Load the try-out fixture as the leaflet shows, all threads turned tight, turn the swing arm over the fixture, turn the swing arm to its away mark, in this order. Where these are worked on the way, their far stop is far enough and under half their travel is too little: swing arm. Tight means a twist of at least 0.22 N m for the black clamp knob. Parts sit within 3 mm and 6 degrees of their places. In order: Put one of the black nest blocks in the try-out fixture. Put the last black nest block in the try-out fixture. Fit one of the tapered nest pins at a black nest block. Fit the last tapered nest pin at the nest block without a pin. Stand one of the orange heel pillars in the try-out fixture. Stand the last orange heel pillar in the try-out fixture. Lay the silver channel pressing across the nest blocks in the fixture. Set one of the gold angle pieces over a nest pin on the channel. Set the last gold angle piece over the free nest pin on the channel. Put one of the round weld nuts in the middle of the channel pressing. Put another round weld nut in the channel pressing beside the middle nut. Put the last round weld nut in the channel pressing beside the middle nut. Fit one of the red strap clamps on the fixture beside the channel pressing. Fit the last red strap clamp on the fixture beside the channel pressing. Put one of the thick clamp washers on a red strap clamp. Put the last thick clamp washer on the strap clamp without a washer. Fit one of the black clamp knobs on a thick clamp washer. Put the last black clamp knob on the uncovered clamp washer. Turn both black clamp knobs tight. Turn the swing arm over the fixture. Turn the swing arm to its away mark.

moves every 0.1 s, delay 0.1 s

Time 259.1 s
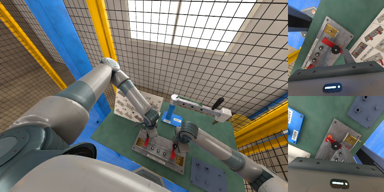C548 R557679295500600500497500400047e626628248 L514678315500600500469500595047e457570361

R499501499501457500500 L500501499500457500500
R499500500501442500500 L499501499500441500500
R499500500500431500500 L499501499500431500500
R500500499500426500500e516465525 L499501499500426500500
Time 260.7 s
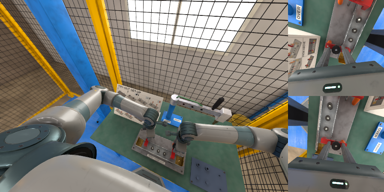C548 R557679295500600500512500599047e636591274 L514678315500600500523500403047e435608346

R500500499500423500500 L500500499500423500500
R500500499500423500500e493462524 L500501499500424500500
R499500499500428500500 L500501499500429500500
R500500499500437500500 L499501499501437500500
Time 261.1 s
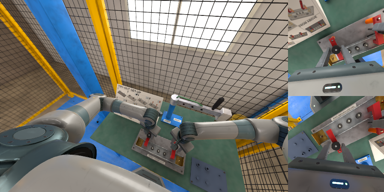C548 R557678295500600500435500576047e634580281 L514678315500600499587500451047e433617339

R500500499500452500500 L499501499501451500500e499517486
R500500499500467500500 L499501499501466500500
R500501499500480500500 L500501499500480500500
R500501499500489500460 L500501499500489500460
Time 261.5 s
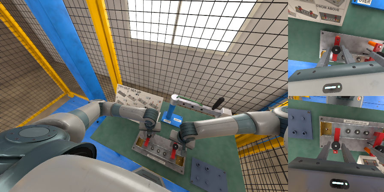C548 R557678295500600500408500540047e632574285 L514678315500600500600500494047e432622335

R500501499500494500460 L500500499500495500460
R500500500500497500463 L499500499500498500463
R500500500500499500500
hold
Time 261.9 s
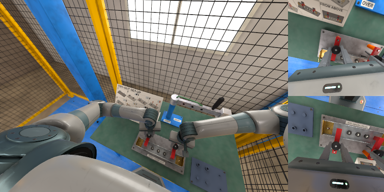C548 R557678295500600500406500535036e632573286 L514678315500600500600500499037e432622335

R500500500500510500500 L499500499500509500500
R500500500500525500500 L499500499500524500500
R500501499500543500500 L499500499500543500500
R500501499500559500500 L499500499500559500500
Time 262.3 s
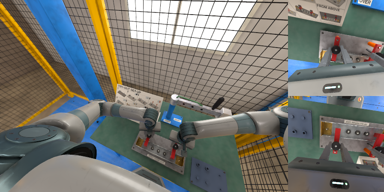C548 R557678295500600500415500553036e633576284 L514678315500600500598500479037e432620337

R500501499500569500500 L499500499500570500500e507468525
R500501499500575500500 L499501499500575500500
R500501499500577500500 L499501499501577500500
R500501499500577500500e505530479 L499501499501578500500
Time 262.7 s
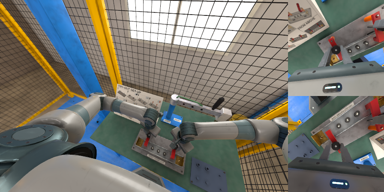C548 R557678295500600500477500597036e635587277 L514678314500600500556500417037e434611344

R500501499500577500500 L499501499501578500500
R500501499500577500500 L499501499500578500500
R500501498500577500500 L499501499500577500500e513465520
R500501498500577500500 L499501500501577500500
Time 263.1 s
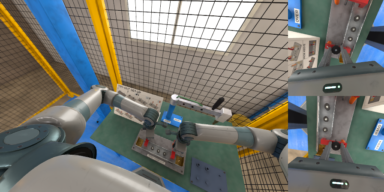C548 R557679295500600500557500582036e636597270 L514678314500600500474500403037e438602350

R500501498500577500500 L499501500501577500500
R500501498500578500500e497529479 L499501500501577500500
R500501498500578500500 L499501500501577500500
R500501498500577500500 L499501500501577500500
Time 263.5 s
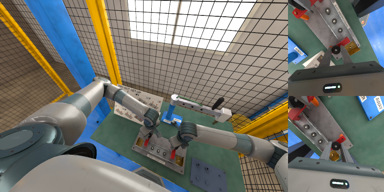C548 R557679295500600500599500512036e635607263 L514678314500600500411500455037e442592355

R499501498500577500500 L499501500500577500500
R499501498500577500500e490529479 L499501500500578500500
R499501498500577500500 L499501500500578500500
R499501498500577500500 L500501500500577500500e524461511
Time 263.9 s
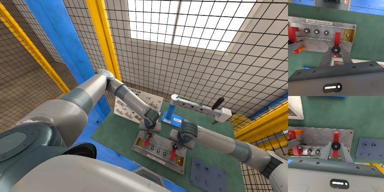C548 R557679295500600500575500434036e632617256 L514679314500600500407500536037e448582359

R499501498500572500500 L500501500500572499500
R499501498500563500500 L500500500500563499500
R499501498500549500500 L500500500500549500500
R499501498500534500500e492512492 L500500500500534500500
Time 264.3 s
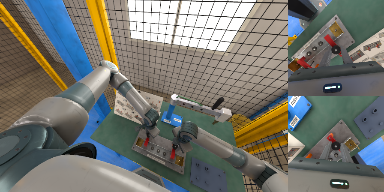C548 R557679295500600500513500401036e627626249 L513679314500600500454500589037e456572361

R498501498500520500500 L500500500500520500500
R498501498500510500500
hold
hold
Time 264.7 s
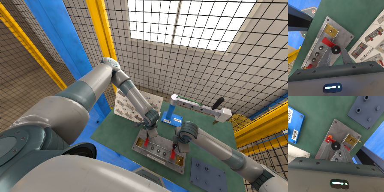C548 R557679295500600500495500400036e626628248 L513679314500600500470500595037e457570361

L500500500500501500500
hold
hold
R499501498500499500511 L500500500500500500510
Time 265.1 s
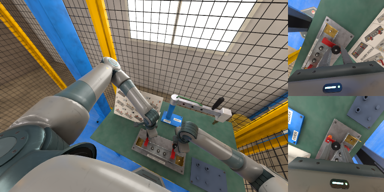C548 R557679295500600500495500400036e626628248 L513679314500600500471500596037e458570361

hold
R499500499 L500500499500499500500
R498500500500490500500 L500501498500490499500
R499500500500477500500 L500501498500475499500
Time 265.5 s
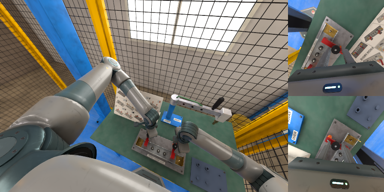C548 R557679295500600500497500400047e626627248 L514678315500600500469500595047e457570361

R499501500500459500500 L499501499500457500500
R499501499500445500500e515474518 L499501499500441500500
R499501499500435500500 L500501499500431500500
R500500499500430500500 L500501499500426500500
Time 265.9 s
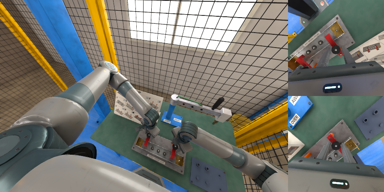C548 R557679295500600500547500412047e629621253 L514679314500600500424500565047e451577360

R500500499500428500500 L500501499500424500500
R500500499500427500500e513467523 L499501499501423500500
R500501498499427500500 L499501499501423500500
R500501499499427500500 L499501499501423500500
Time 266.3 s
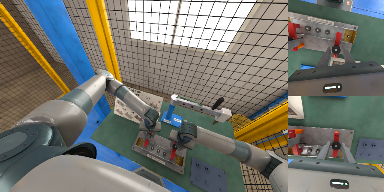C548 R557679295500600500596500471047e634612259 L514679314500600500401500488047e444588357

R500501499499427500500 L499501500500423500500
R500500499500427500500e507467523 L499501500500423500500e485528487
R500500499500427500500 L499501500500423500500
R500500499500427500500 L500501499500424500500
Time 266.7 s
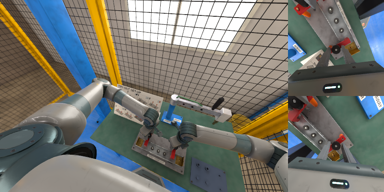C548 R557679295500600500588500548047e636602266 L514678315500600500443500418047e439597352

R500500499499428500500 L500501498500423500500
R500500499500428500500e500466522 L500501499501423500500
R500500499500427500500 L499501499501423500500
R500501499500427500500 L499501499500423500500
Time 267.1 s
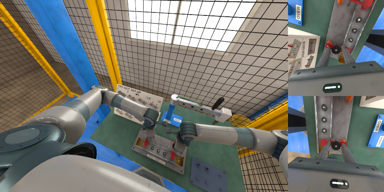C548 R557679295500600500527500596047e636593273 L514678315500600500523500403047e435608346

R500501499500432500500 L499501499500423500500e493528480
R500501499500441500500 L499501499500423500500
R500500499500454500500 L500501499500429500500
R500500499500468500500 L500501499500437500500
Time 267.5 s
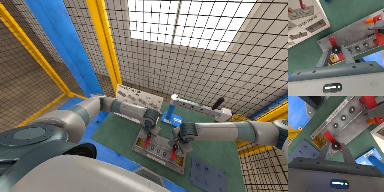C548 R557679295500600500461500592047e635584278 L514678315500600500587500451047e433617339

R500500499500481500500 L500501499500452500500
R500501499500490500500 L499501499501466500500
R500501499500495500500 L500501499501479500500
R500501499500498500460 L500501499501489500460
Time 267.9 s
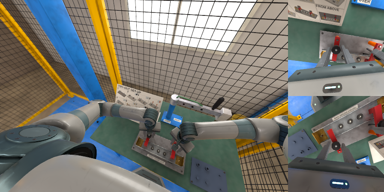C548 R557679295500600500446500584047e635582280 L514678315500600500600500494047e432623335

R500501499500499500460 L500500499500495500460
R499500499500500500460 L500500499500498500460
R500500499500500500490
R500500499500500500490 L499501499500500500464
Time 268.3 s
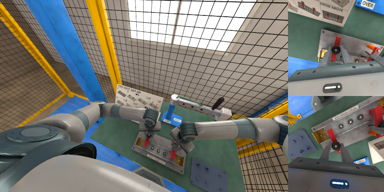C548 R557679295500600500445500583036e635582280 L514678315500600500600500499036e432623334

R500500499500500500490 L499501499500500500500
hold
R500500499500509500500 L499501499500509500500e502492507
R500500499500524500500 L499501499500524500500
R500501499500542500500 L499501499500543500500
R500501499500557500500e504521485 L499501499500558500500
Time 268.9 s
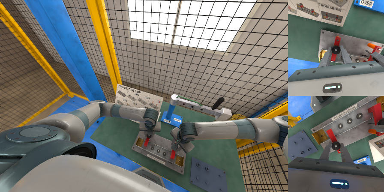C548 R557679295500600500457500590036e635585278 L514678315500600500599500486036e432620337

R500501499500567500500 L499501499500568500500
R500501499500572500500 L499501499500574500500
R500501499500574500500 L499501499500576500500e509466525
R500501498500574500500 L499501499500576500500
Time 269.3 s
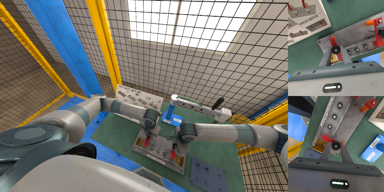C548 R557679295500600500526500597036e636594272 L514679315500600500564500424036e434612344

R500501498500574500500e500528480 L499501499500576500500
R500501498500574500500 L499501499500576500500
R499501498500575500500 L499501499500576500500
R499501498500575501500 L499501500500576500500
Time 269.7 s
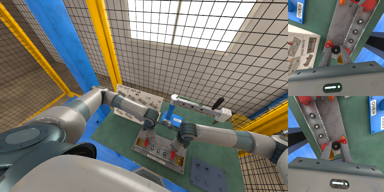C548 R557679295500600500588500548036e635604265 L514679314500600500487500401036e438602350

R499501498500575501500e495528479 L499501500500576500500e514466518
R499501498500575500500 L499501500500577500500
R499501498500575500500 L499501500500577500500
R499501498500574500500 L499501500500576500500
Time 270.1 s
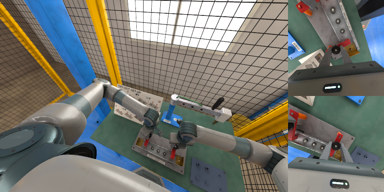C548 R557679295500600500595500469036e633613259 L514679314500600500418500443036e442592355

R499501498500569500500 L499501500500571500500
R499501498500561500500e490523482 L499501500500563500500
R499501498500548500500 L499501500500549500500
R499501498500534500500 L499501500500535500500
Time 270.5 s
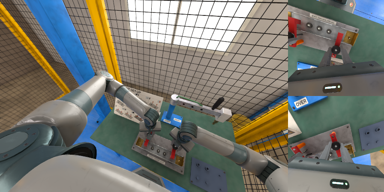C548 R557679295500600499551500414036e629621253 L514679314500600500401500513036e447584358

R499501499500522500500 L499501500500522500500
hold
hold
hold
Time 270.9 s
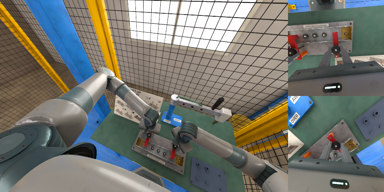C547 R557679295500600500531500405036e628623251 L514679315500600500406500535036e448582359

hold
R500501499500503500510 L500501500500503500510
hold
hold
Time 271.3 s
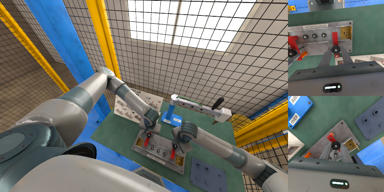C548 R557679295500600499530500405046e628624251 L513679315500600500407500536046e448582359

hold
hold
R499495499 L499496498
R499488499 L499490499
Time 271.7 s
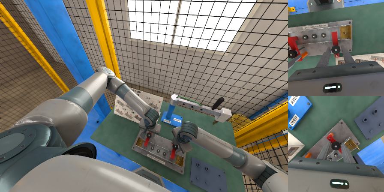C548 R557679295500600499528500404046e628624251 L514679315500600499407500538046e448582359

R507482501 L496484501501498500500
R519480505 L490481505501496500500e487481505
R537482510 L478481511500493500500e473479503
R552486514500500500520 L463483519500489500500e451477501
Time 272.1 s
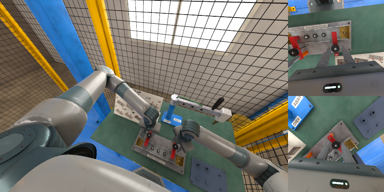C548 R560674296500600500528500404046e632620251 L512674315500600500407500535046e445577360

R563489517500498500500 L451485525500486500500
R569490518501494500500 L444488528500484500500
R569490515501487500500 L441489530500483500500
R565489511501480500500e535461477 L440490530500483500500
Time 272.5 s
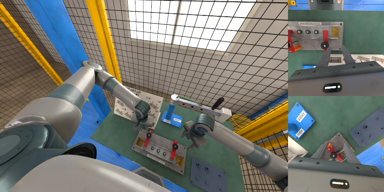C548 R579670301499600500532500405066e644610243 L498669324500600500402500521046e423571358

R554487502500477500500 L441491530500483500500
R540483493500477499500 L443492529500484500500
R528474494500476499500 L449495525500486500500
R522463504500473499500 L457497521500488501500
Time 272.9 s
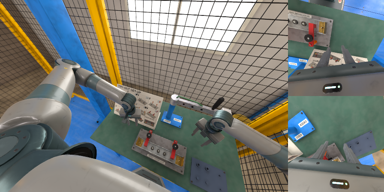C548 R596665302499600500553500415066e652600237 L479666333501600500400501503046e401565350

R522454519500470500500 L468500516500491501500
R523449532500467500500 L479502511500493501500
R524447540500464500500 L487503507
R523446545500463500500
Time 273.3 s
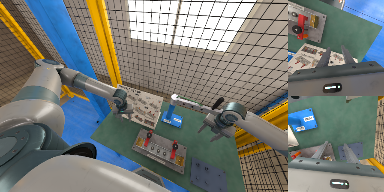C547 R604651308500600500578500437066e656590242 L470666339500600499400500493046e392564345

R523446546500463500500
R522446546500463500500
R522447545500463500500
R522449545501464500500
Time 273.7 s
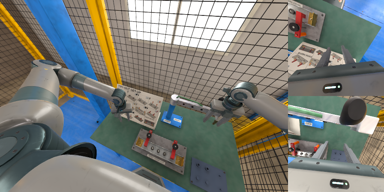C548 R611634323499600499596500473066e655579252 L468666339500600499400500492046e392564344

R521457542501467499500
R519466538501472499500e491468529
R515480529501478499500e493472522
R510492519501485499500e496478514
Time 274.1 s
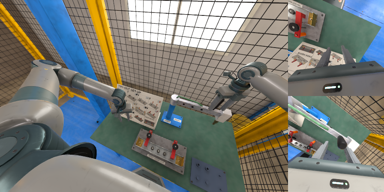C548 R617621336500600499600500508066e652570261 L468666339500600500400500492046e392564344

R506501510501491500500e498487507
hold
hold
R500502499
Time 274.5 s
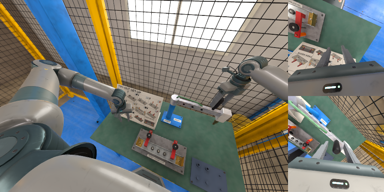C548 R619620340500600500598500518066e652567262 L468666339500600500400500492046e392564344

hold
hold
hold
R500500499500500500474
